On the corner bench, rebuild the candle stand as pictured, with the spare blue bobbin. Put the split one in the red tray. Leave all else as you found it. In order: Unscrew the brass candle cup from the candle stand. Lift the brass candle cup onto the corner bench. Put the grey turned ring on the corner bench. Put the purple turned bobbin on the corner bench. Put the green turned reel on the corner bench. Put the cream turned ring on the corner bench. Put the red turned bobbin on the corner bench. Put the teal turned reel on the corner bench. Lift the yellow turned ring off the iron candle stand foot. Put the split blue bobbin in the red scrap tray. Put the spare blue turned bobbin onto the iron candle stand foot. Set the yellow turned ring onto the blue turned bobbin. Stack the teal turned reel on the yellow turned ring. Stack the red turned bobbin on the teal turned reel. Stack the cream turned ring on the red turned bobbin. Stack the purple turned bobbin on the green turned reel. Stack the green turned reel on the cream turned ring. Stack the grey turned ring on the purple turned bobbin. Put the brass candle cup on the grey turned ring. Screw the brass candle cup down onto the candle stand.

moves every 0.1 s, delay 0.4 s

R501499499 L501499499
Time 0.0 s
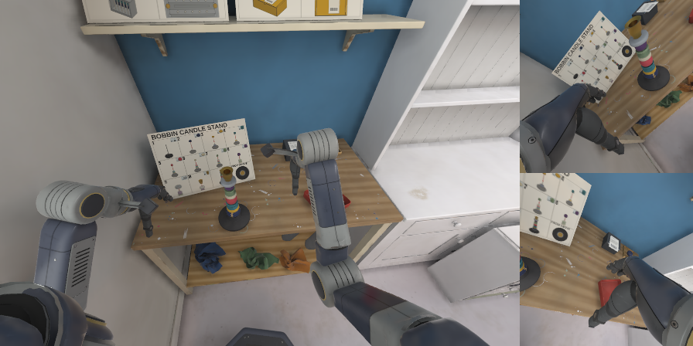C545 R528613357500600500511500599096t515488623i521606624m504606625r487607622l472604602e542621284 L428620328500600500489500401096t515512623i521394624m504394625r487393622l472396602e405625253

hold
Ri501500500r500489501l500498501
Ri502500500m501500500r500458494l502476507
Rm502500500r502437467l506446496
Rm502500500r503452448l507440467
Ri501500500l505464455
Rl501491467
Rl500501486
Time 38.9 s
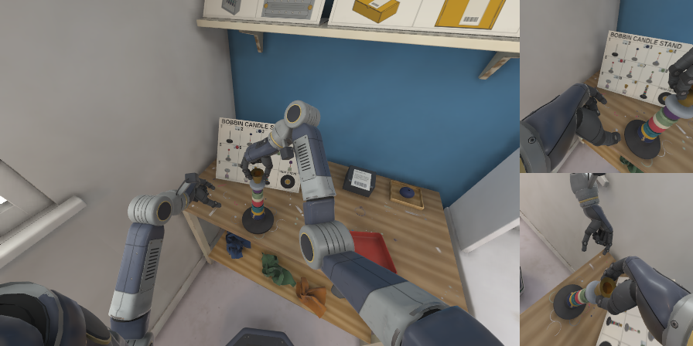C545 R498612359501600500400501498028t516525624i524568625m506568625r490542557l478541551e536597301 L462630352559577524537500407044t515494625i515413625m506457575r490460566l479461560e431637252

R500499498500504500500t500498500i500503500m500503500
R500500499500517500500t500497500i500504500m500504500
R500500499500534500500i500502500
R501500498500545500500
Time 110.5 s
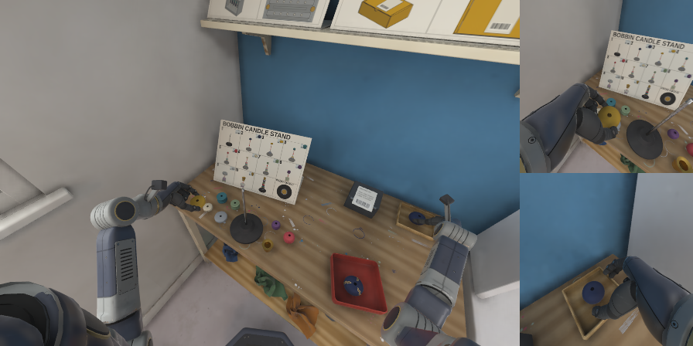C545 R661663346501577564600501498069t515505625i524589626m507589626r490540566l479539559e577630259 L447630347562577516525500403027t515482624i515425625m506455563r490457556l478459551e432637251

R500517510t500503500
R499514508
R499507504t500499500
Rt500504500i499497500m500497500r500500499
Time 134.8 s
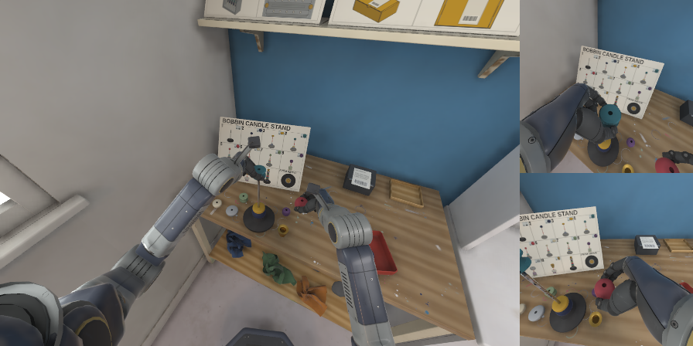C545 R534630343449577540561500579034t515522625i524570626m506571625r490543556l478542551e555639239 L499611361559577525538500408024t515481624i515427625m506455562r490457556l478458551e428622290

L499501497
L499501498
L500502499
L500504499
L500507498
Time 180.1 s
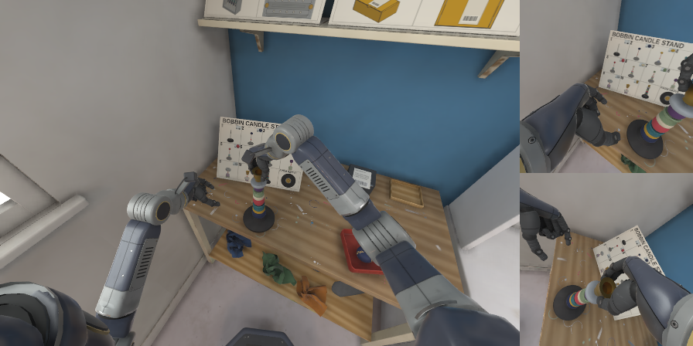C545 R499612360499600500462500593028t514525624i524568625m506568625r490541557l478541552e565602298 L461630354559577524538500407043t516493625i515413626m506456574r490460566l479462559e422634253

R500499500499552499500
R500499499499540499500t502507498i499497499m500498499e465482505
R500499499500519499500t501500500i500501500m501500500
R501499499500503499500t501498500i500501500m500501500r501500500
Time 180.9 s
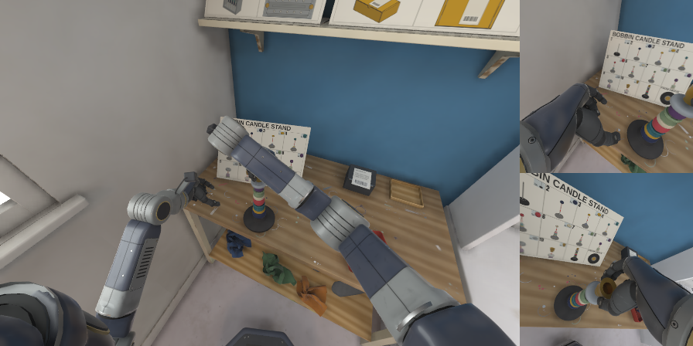C545 R499612360499600501568500574031t513523624i524569625m507569625r490542556l478542551e542594303 L461630354559577524538500407043t516493625i515413626m506456574r490460566l479462559e422634253

R502499498500451500500r499499502e540513494
R502499498500450500500m500501500r499499506l500498503
R501499499500450500500t501500500r500499505l501498506
R500499499500451501500l501499503
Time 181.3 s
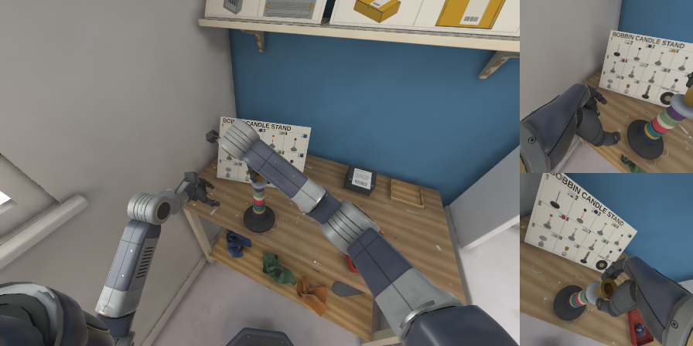C545 R499612361500600500530500595038t514520624i524573625m507573625r491542557l478542551e553599302 L461630354559577524538500407043t516493625i515413626m506456574r490460566l479462559e422634253

R500500499499451501500r500500502l500500502
R501500499499451500500r500500502l500500502e513491502
R502499500500450501500r500500502
R501499500500450501500r500500502
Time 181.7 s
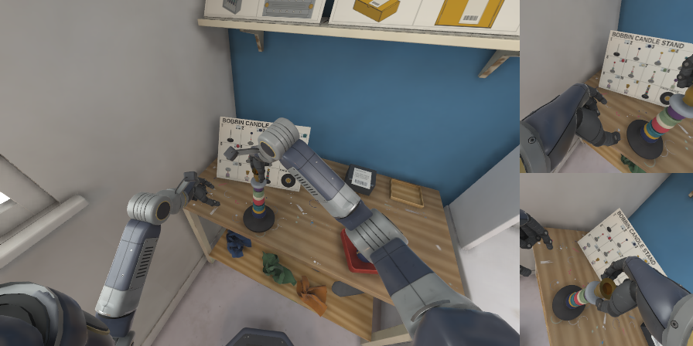C545 R499612360501600500456500590039t515520624i524573625m507574625r490540562l479540556e565602299 L461630354559577524538500407043t516493625i515413626m506456574r490460566l479462559e422634253

R500499499500451501500r500500502l500500501
R500499498500451501500t500502500i500499500m500499500l501500501
R501499498500452500500t501507499i500496499m500497499r500500499l501500500
R500498498500461500500t500505500i500495500m500495500r500500501l500500501
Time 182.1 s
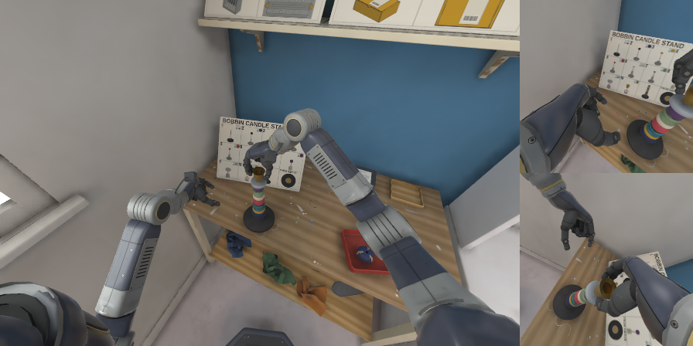C545 R499612360501600500407501536039t515520624i524573625m507574625r490540565l478540558e567596301 L461630354559577524538500407043t516493625i515413626m506456574r490460566l479462559e422634253

R500498498500479501500t500499500i500496500r500500501
R500499498500492500500i500497500m500496500
R501500499t500505499i500500499m499500500r500500499
R501500499501507500500t500511498i499498499m500499499r500500497l501500498
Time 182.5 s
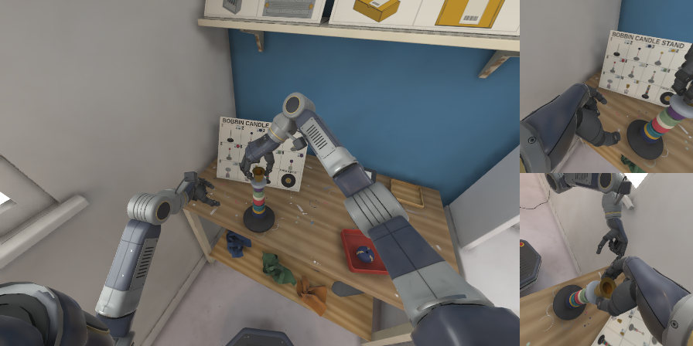C545 R499612360500600500405500469033t516523624i524570625m507571625r490540565l479539559e557583307 L461630354559577524538500407043t516493625i515413626m506456574r490460566l479462559e422634253

R501500499501525500500t500508499i500499500
R501500499500539500500t500506499i500498500r500500497l501500497e530530488
R501500498500546500500t502506499i500497500r500500497
R500500498500549500500t502508499i499496499m499498500r500500497l500500498
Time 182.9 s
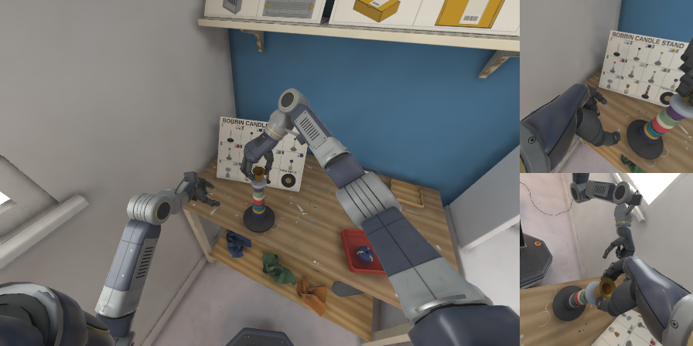C545 R499612360500600500406500466031t515523624i524569625m506568625r490540565l479539559e556583308 L461630354559577524538500407043t516493625i515413626m506456574r490460566l479462559e422634253

R500500498500551501500t503509498i499495499m499497499r500500497l500500498
R500500499500551501500t503511498i499495499m500496499r500500497l500501498
R500500499500551500500t504512498i499494499l500501498
R499499499500551500500m500496499r500501498l500501498
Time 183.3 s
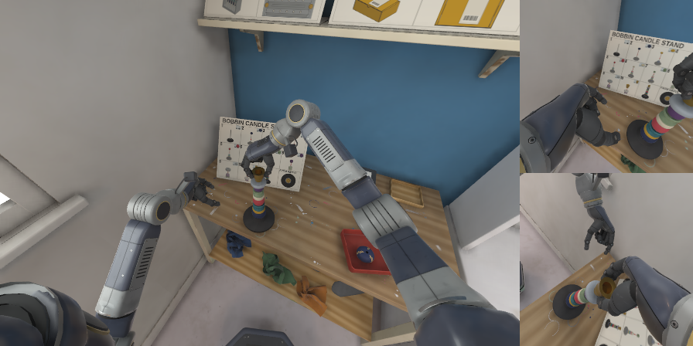C545 R499612360501600500405501531029t514524624i524569625m506569624r490540561l479540556e567596301 L461630354559577524538500407043t516493625i515413626m506456574r490460566l479462559e422634253

R499500499500551500500t503513497i499492498m500495498l500501498
R499500499500551499500r499501498l500501498e474493508
R499500499500552499500m500495499
R499500499500552499500
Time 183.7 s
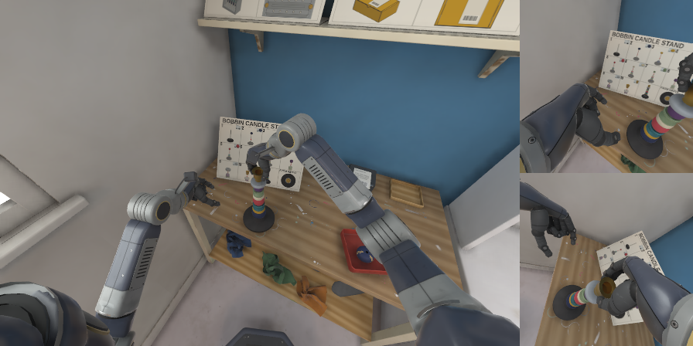C545 R499612360499600500454500589029t514524624i523568625m506568624r491540558l479541553e567601299 L461630354559577524538500407043t516493625i515413626m506456574r490460566l479462559e421634253

R499499499500552499500t504514497r500502499
R500499499500548499500e459481506
R500499499500530499500
hold
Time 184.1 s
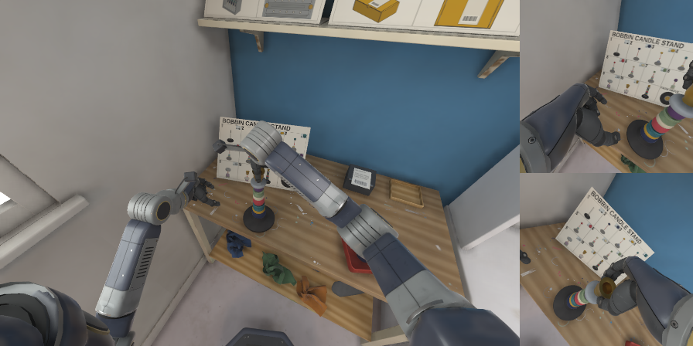C545 R499613360499600500529500596028t514524624i523568625m506567624r490541556l478542551e554598302 L461630354559577524538500407043t516493625i515413626m506456574r490460566l479462559e422634253

hold
hold
Rt504510498i500495499m500496499
R500499500499499500500t501504500i500498500m500499500
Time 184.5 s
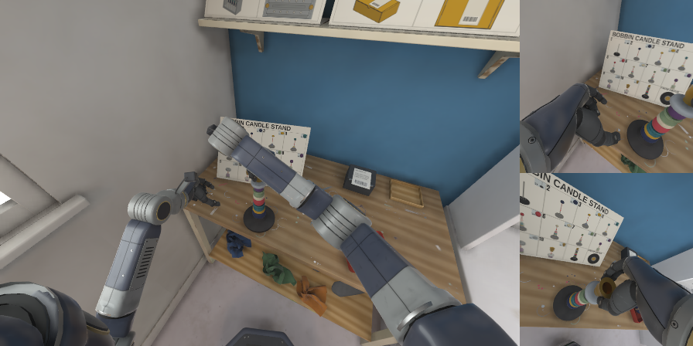C545 R500613360500600501568500573028t514524624i523568625m506568625r490543556l478542551e543593304 L461630354559577524538500407043t516493625i515413626m506456574r490460566l479462559e422634253

R500499500499497500500t500499500i500501500m500501500
R500500499500492500500t500498500i500502500m500502500
R500500499500476500500t500497500i500503500m500503500
R501500499500459500500i500503500m500503500
R502500499500452499500i500502500e540512495
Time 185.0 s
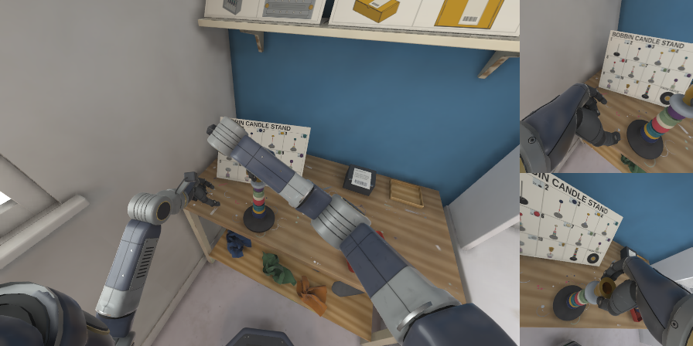C545 R500613360500600500568500574030t514523624i523568625m506568625r490543556l478542551e543593304 L461630354559577524538500407043t516493625i515413626m506456574r490460566l479462559e422634253

R502499498500451500500t501499500m500502500r500499502l500499501
R501499498499451500500i500501500r500497503l500498504
R500499499500450500500r500498506l500499503
R500499500500450500500t501500500i500501500m500501500r500499504l501499505
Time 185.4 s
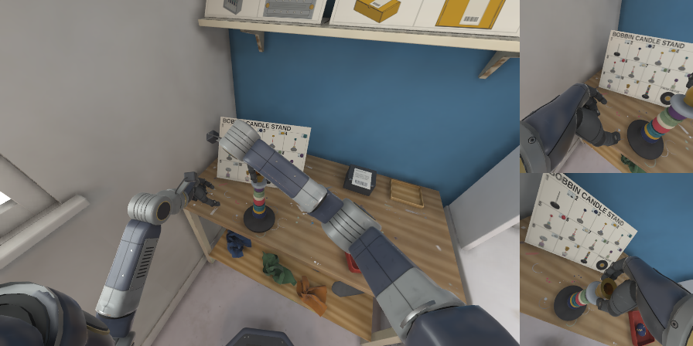C545 R499613360500600500530500596036t513521624i523572625m506572625r490543556l478542551e556598302 L461630354559577524538500407043t516493625i515413626m506456574r490460566l479462559e422634253

R501500500500451501500
R502500499500451501500r500500502l501499504
R502499499500451501500r500500502l500500502
R501499499499450500500r500500502l500500502
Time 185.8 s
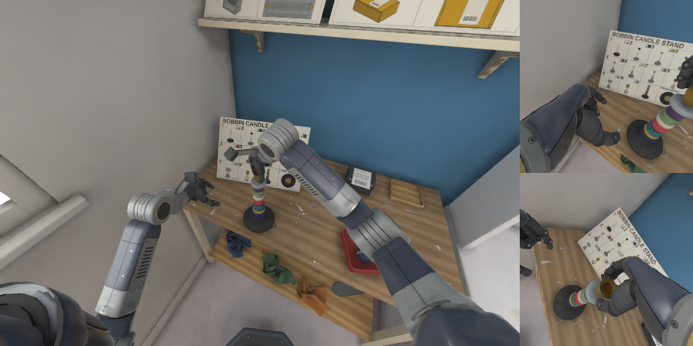C545 R499613360501600500456500590038t514520624i524573625m506573625r490540561l478540555e567601299 L461630354559577524538500407043t516493625i515413626m506456574r490460566l479462559e422634253

R500499499499450500500r500500503
R500499499500452501500t500505500i500498500m500498500r500500502l501500500
R500499499500455501500t500503500i500497500m500497500
R500498498501469500500t500505500i500496500m500495500
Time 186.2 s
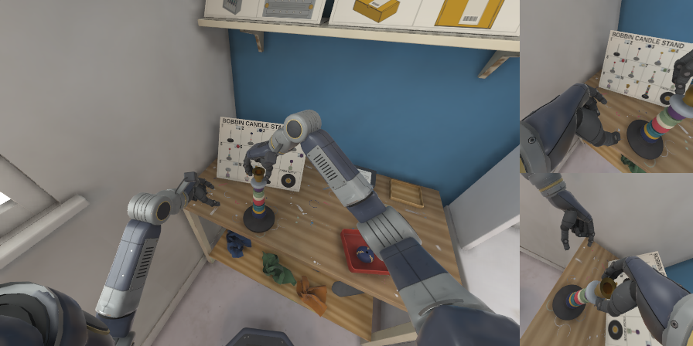C545 R499613360500600500407500536038t515520624i524574625m506574625r490540564l479539559e567595302 L461630354559577524538500407043t516493625i515413626m506456574r490460566l479462559e422634253

R500498498501486500500t500499500i500495500m500495500
R501500498500496500500t500504499i500499500m500500499
R501500498500501500500t500509498i500499499m500499499r500500498l500500498
R501500499500516500500t501514497i499497499m500498499r500500497e516512496
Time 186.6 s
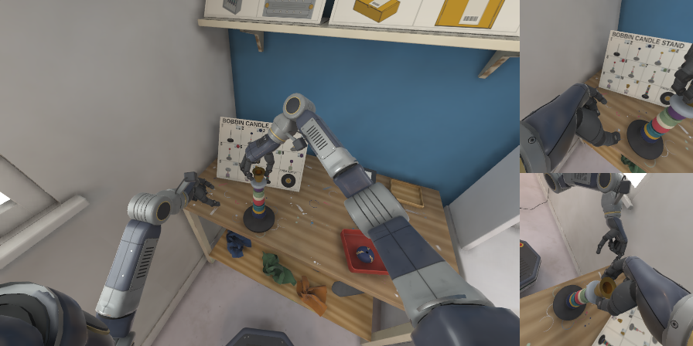C545 R499613360500600500405500469034t515522625i524571625m506571625r490540566l479539559e556582308 L461630354559577524538500407043t516493625i515413626m506456574r490460566l479462559e422634252

R500500499500533500500r500500497l500500497
R500499498500543500500t502513497i499496499m500497499r500500497
R500499498500548500500i500495499r500500497l501501498
R500499499500550500500t503513497i500493499m500495499r500500497l501501498
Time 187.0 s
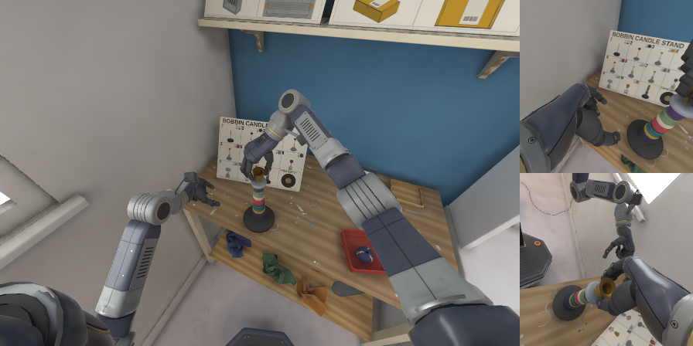C545 R499613360500600500406500466030t515524624i524569625m506569624r490540564l479539558e558584307 L461630354559577524538500407043t516493625i515413626m506456574r490460566l479462559e422634252

R499499499501551500500r500500497l500501498
R499499499501551500500l500500498e505511493
R499499499500552500500t503514497r500501498l500500498
R499500499500552500500
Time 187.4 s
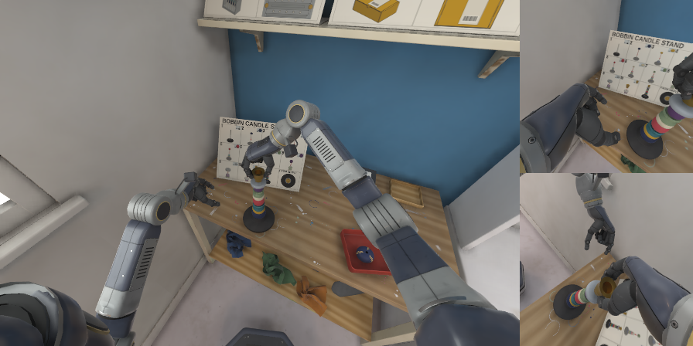C545 R499613360501600500405501531029t514525624i524569625m506569624r490540561l479540555e568597301 L461630354559577524538500407043t516493625i515413626m506456574r490460566l479462559e422634252

R499499499501551500500
R499499499501551499500t504514497r499501499l500501499
R499499500500552499500e464487511
R499499500500552499500
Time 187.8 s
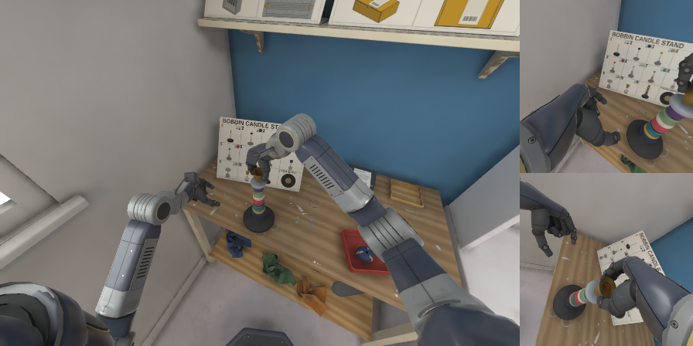C545 R499613360500600499454501589028t514525624i524568625m506568625r490541558l479540553e567600299 L461630354559577524538500407043t516493625i515413626m506456574r490460566l479462559e422634253

R500499500500552499500r500501499l500501499
R500499499500540499500t502507499i499497499m500498499
R500499500501519499500t500501500i500501500m500501500r500500501l500499500
R500499500501503500500t500498500i500501500m500501500r500499501l500499501
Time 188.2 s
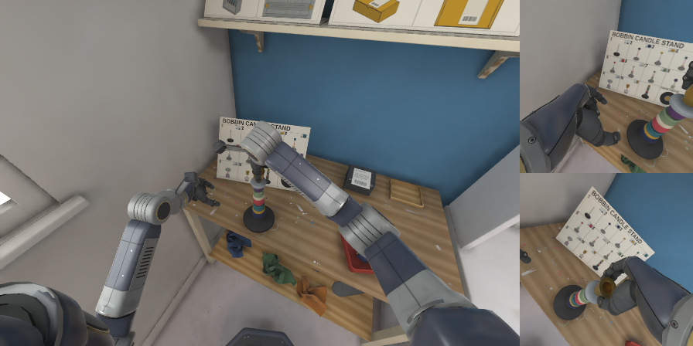C545 R499613360499600500529501596028t514525624i524568625m506568625r490542557l478541552e552596303 L461630354559577524538500407043t516493625i515413626m506456574r490460566l479462559e421634253

R501499499500496500500t501497500i500503500m500502500
R501499499500485499500t501497500i500504500m500503500
R501499500500467499500i500503500e530508499
R501500499500455500500t501498500m500502500r500500502l501499502
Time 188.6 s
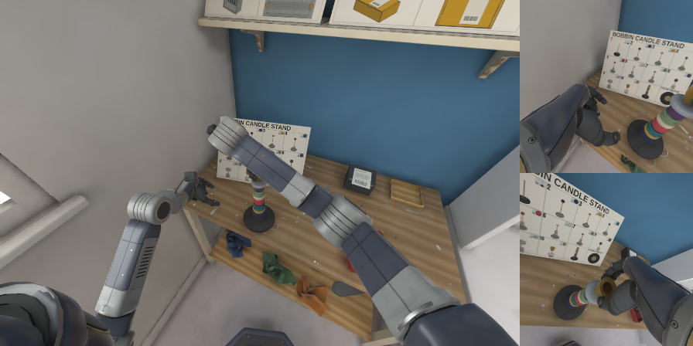C545 R500612360500600501568500573030t512524624i524569625m506569625r490542557l478541551e544593304 L461630354559577524538500407043t516493625i515413626m506456574r490460566l479462559e422634253

R502500498499451500500l501498503
R502499498500450500500t501499500m500501500r500499506l501499506e537509492
R501499499500450501500t501500500
R501500499500450501500r500500504l500500503
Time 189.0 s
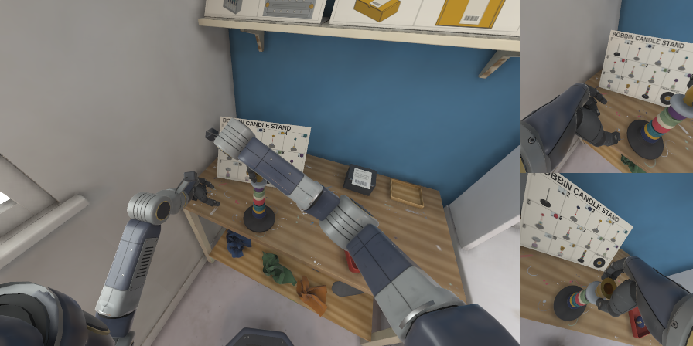C545 R500612361500600500539500592037t513521624i524573625m506572625r490541557l478541552e555596303 L461630354559577524538500407043t516493625i515413626m506456574r490460566l479462559e422634253

R501499499500450500500i500501500r500500502l500500502
R501499500500451500500r500500502
R501499500500451501500
R500499499500451501500r500500501
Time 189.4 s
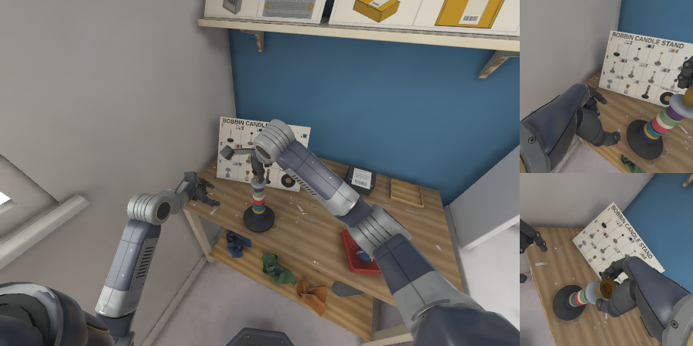C545 R499613360500600500465501594038t514520624i524573625m506573625r490540563l479539558e568600299 L461630354559577524538500407043t516493625i515413626m506456574r490460566l479462559e422634253

R500498499500450501500
R500499499500451501500t501502500i500499500
R500499499500452501500t501507499i500497500m500497500r500500499l501500499
R500499498500461500500t500504500i500495500m500496500r500500501l501500500
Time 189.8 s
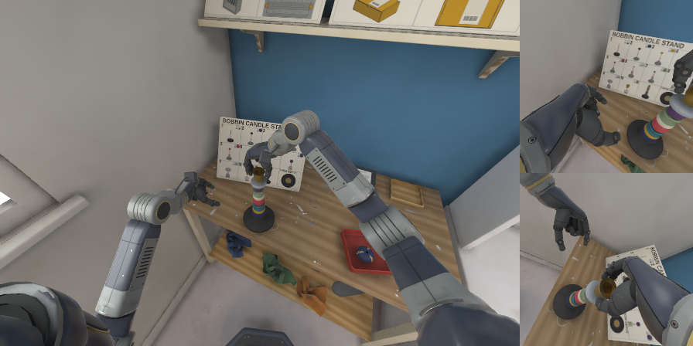C545 R499613360501600500411501545039t515520624i524574625m506573625r490540566l478539559e569596301 L461630354559577524538500407043t516493625i515413626m506456574r490460566l479462559e422634253

R500499498501479500500t500499500i500495500m500496500r500500501
R501499498501492500500t499500500i500501500m500501500
Rt500506499i499500500m500499500r500500499l500500499
R501500499500508500500t500511498i499497499m500497499r500500497l500500497
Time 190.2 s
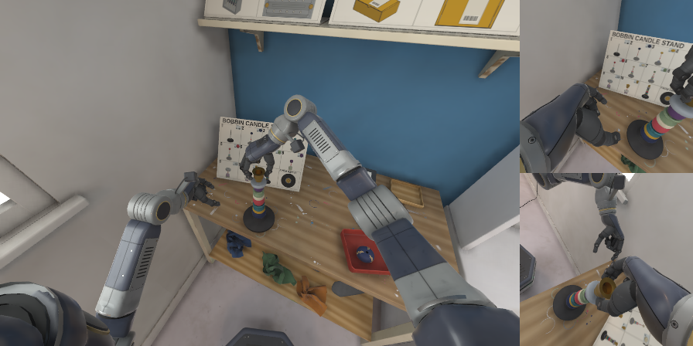C545 R499613360500600500403500474035t516522624i524572625m506572625r490540565l479539559e557583307 L461630354559577524538500407043t516493625i515413626m506456574r490460566l479462559e422634253

R501500499500526500500t501514497i499494498m500495498e524519494
R501500499500540500500i500495499m500496499r500500497l501500497
R500500498500547500500t502513497i500494499m500496499r500500497
R500499498500550500500r500500497l500500498
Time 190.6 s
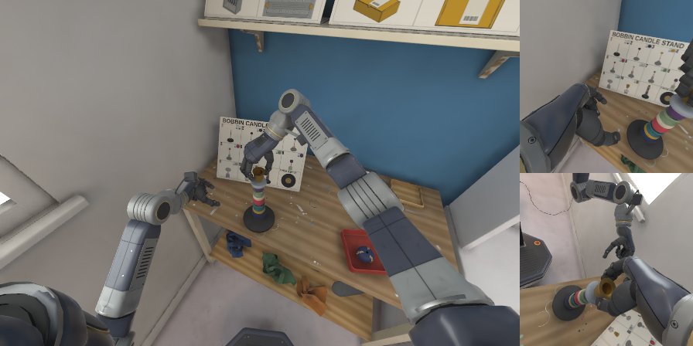C545 R499612360500600500407500464032t515523624i523570625m506570625r490540566l479539559e557582308 L461630354559577524538500407043t516493625i515413626m506456574r490460566l479462559e422634253

R500499499500551500500m500495499r500500497l500500498
R499500499500551500500r500500497l500500498
R499500499501551500500l500501498
R499500499501551500500r500501498l500501498e491502501
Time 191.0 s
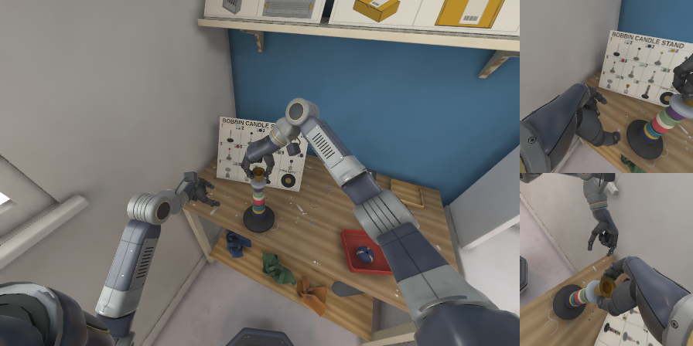C545 R499613360501600500403501523029t514525624i524569625m506568624r490540562l479539555e569595301 L461630354559577524538500407043t516493625i515413626m506456574r490460566l479462559e421634253

R499500499500551500500
R499500499500552500500
R499500499500552499500t504513498r499501499l500501499
R499499500500552499500e459486510
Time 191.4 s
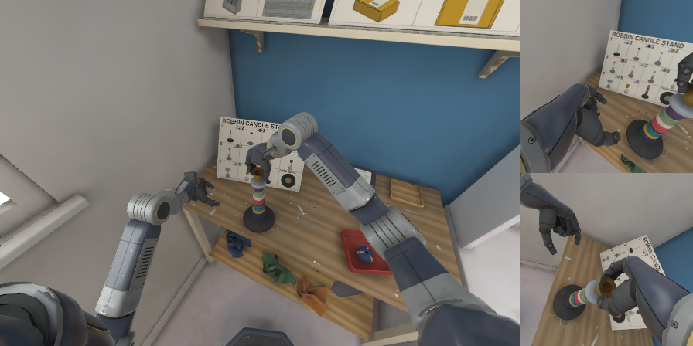C545 R499613360500600500447500585029t514524624i524568625m507568625r490540558l479540553e569599299 L461630354559577524538500407043t516493625i515413626m506456574r490460566l479462559e422634253

R500499500500552499500
R500499499500546499500t505514497i499495499r500501499
R500499499500528499500
hold
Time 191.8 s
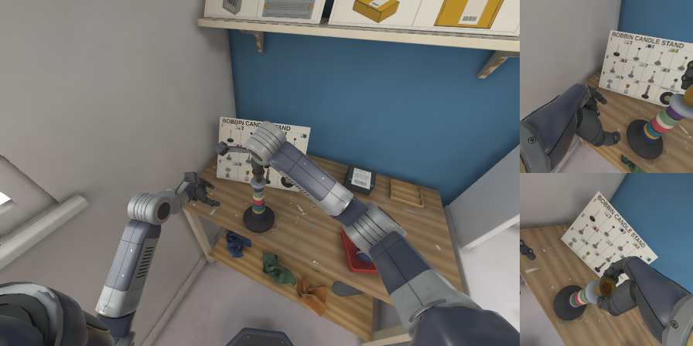C545 R499613360499600500521500598029t514524624i524568625m507568625r490541557l478541551e555596303 L461630354559577524538500407043t516493625i515413626m506456574r490460566l479462559e422634253

hold
R501499499500500500500
hold
hold
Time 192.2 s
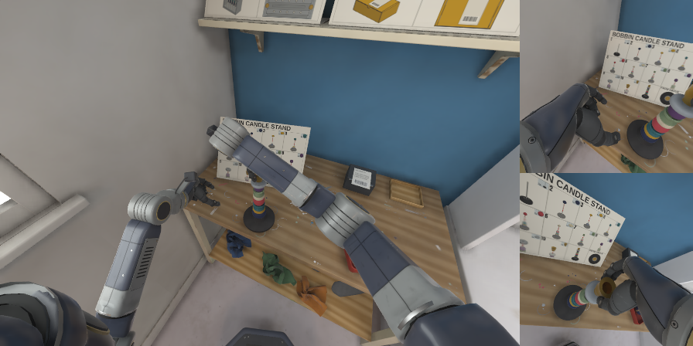C545 R500613360499600500568500573029t514525624i523568625m506568625r490542556l478541551e544592304 L461630354559577524538500407043t516493625i515413626m506456574r490460566l479462559e422634253

hold
hold
R500500500t502507498i499497499m500497499
R500500500499499499500t500501500i500499500m500499500
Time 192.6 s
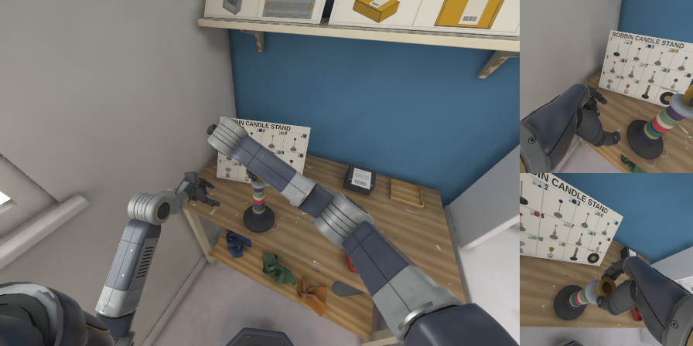C545 R500613360499600501569500573029t515525624i523569625m506568625r490542556l478541551e544592304 L461630354559577524538500407043t516493625i515413626m506456574r490460566l479462559e422634253

R500499500499497499500t500499500i500501500m500501500
R500499500500492500500t500498500i500503500m500503500
R500500500500476500500t501497500i500504500m500504500
R501500499500459499500i500503500
R502499498500452500500r500500501l500500501e541512495
R502499498500451500500m500501500r500500503l500500503
R501500499500450500500r500499503l500499503
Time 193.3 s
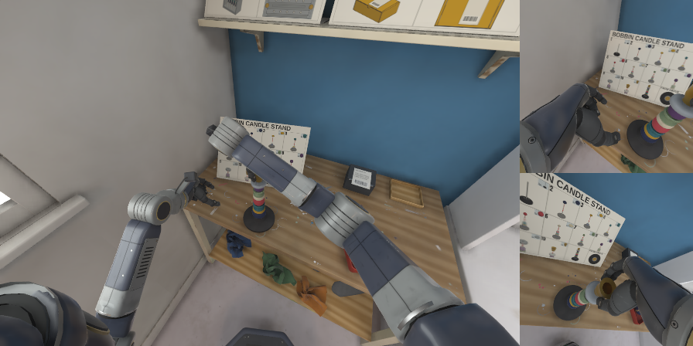C545 R499613360499600500560500580034t514522624i523571625m506571625r490542556l478541551e548594304 L461630354559577524538500407043t516493625i515413626m506456574r490460566l479462559e422634253

R501500499500450500500r500498507l501498505
R501499499500451501500r500499505l500499503
R501499499500451501500r500500504l500500503e516495499
R501499500500450500500r500500502l500500502
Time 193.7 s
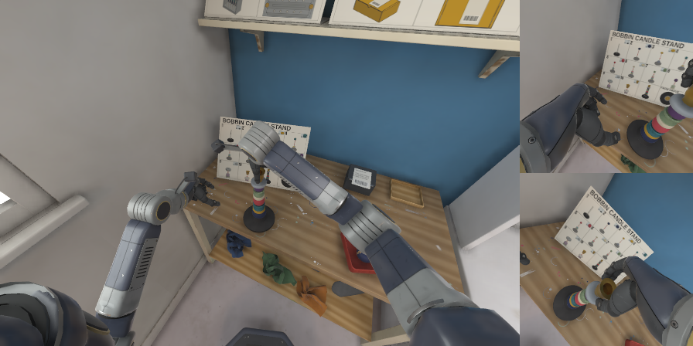C545 R499613360500600500493500600038t515520624i523573625m506573625r490542558l478541553e564599301 L461630354559577524538500407043t516493625i515413626m506456574r490460566l479462559e422634253

R501499500500450500500r500500502
R500499499499451501500
R500499499499451501500r500500501l501499502
R500499499500451500500t500505500i500498500m500498500l501499501
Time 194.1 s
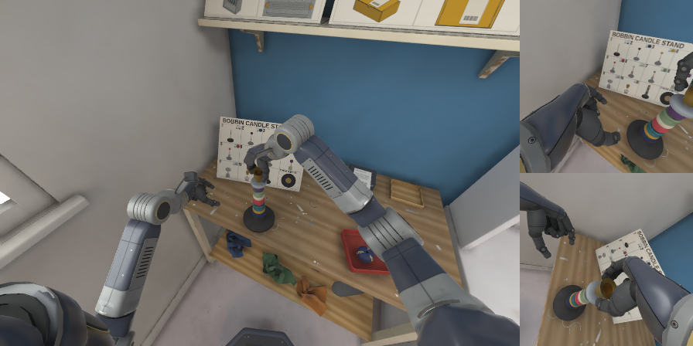C545 R499613360501600500427500568038t515520624i523573625m506573625r490541564l478540557e571597300 L461630354559577524538500407043t516493625i515413626m506456574r490460566l479462559e422634253

R500499498501454500500t500503500i500497500m500497500
R500499498500470501500t500504500i500496500m500495500
R500499498500487501500t500501500i500498500m500498500
R501499498501496500500t500505499r500500499
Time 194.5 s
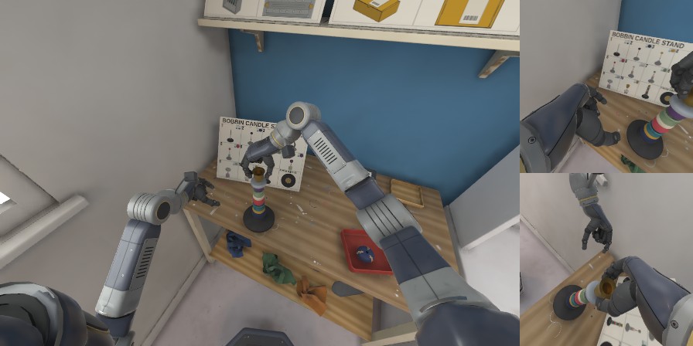C545 R499613360500600500400500499038t515520624i523573625m506573625r490540566l479539559e563587306 L461630354559577524538500407043t516493625i515413626m506456574r490460566l479462559e422634253

R501499499501501499500t500510498i500498499m500498499r500500497l500501498
R501500499500516499500t501515497i500496499m500496498l501500497
R500500499500534500500t501511498m500497499r500500497l501500497e529526490
R501499498500545500500t502512497r500500497l501500498
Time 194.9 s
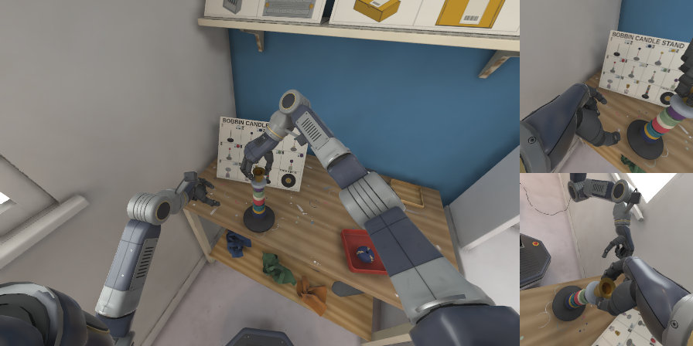C545 R499613360499600500407499462033t515522625i523569625m506569625r490540566l479539559e556581308 L461630354559577524538500407043t516493625i515413626m506456574r490460566l479462559e422634253

R500499498500549501500t502513497i499496499m499497499r500500497l500500498
R500500499500550501500t502514497i499494499m499494499r500500497l500500498
R499500499500551500500i499493499r500500497l500500498
R499499499500551500500l500501498e504508495
